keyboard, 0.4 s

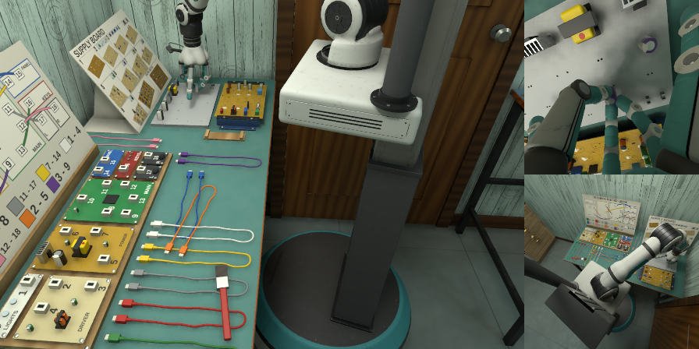R -231 632 1314, 0 100 0, 97 0 22, 10, tips 0 -12 145, 105 -34 135, 7 10 146, -8 11 146, -105 -34 136. Base. Camera 1461, 1 62 78, 100 -1 0

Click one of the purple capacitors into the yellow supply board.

> d43 r32 s8 e1 x10 index -8 2 5 little 2 1 2
